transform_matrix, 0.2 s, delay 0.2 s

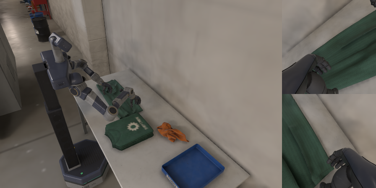R 546 -187 92, -9 -5 -100, 89 45 -10, 52, tips 15 13 124, 21 80 125, 4 80 125, -12 80 121, -27 83 110. L 399 106 103, -10 -1 -100, -99 -11 10, 52, tips 15 -14 125, 21 -80 125, 4 -80 126, -13 -81 121, -28 -83 110. Base. Camera -102 -1426 1231, 41 70 -59, 86 -51 -1
right matrix: -0.455 0.886 -0.087 0.546 0.890 0.453 -0.048 -0.187 -0.003 -0.099 -0.995 0.092; gripper: 0.052; thumb: 0.015 0.013 0.124; index: 0.021 0.080 0.125; middle: 0.004 0.080 0.125; ring: -0.012 0.080 0.121; little: -0.027 0.083 0.110
left matrix: 0.110 -0.989 -0.095 0.399 -0.994 -0.109 -0.011 0.106 0.001 0.096 -0.995 0.103; gripper: 0.052; thumb: 0.015 -0.014 0.125; index: 0.021 -0.080 0.125; middle: 0.004 -0.080 0.126; ring: -0.013 -0.081 0.121; little: -0.028 -0.083 0.110
base: 0.000 0.000 0.000

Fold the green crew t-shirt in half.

right matrix: -0.560 0.826 -0.063 0.557 0.828 0.559 -0.039 -0.187 0.003 -0.074 -0.997 0.091; thumb: 0.015 0.014 0.124; index: 0.021 0.079 0.125; little: -0.027 0.082 0.110
left matrix: -0.127 -0.989 -0.074 0.400 -0.992 0.128 -0.003 0.054 0.013 0.073 -0.997 0.102; ring: -0.013 -0.081 0.122
